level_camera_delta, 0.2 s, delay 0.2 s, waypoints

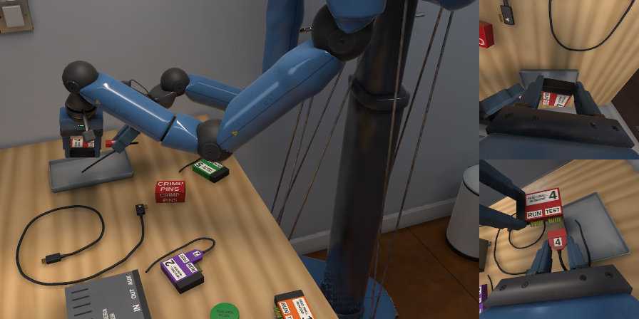R -317 731 1149, -68 65 -33, -27 20 94, 31. L -382 694 1062, -19 96 19, -96 -14 -23, 59. Base. Camera 1650, 0 56 83, 100 -1 0

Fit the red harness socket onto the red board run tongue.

R504492468499501500469 L500499501500500500490 B500500500
